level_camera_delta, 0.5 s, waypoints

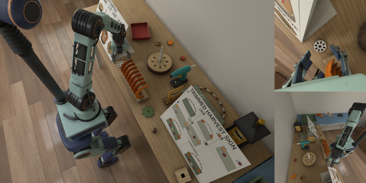R -107 1002 802, 0 100 1, 100 0 7, 84. Base. Camera 1061, 0 87 49, 100 0 0

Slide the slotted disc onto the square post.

R500535503500500500500
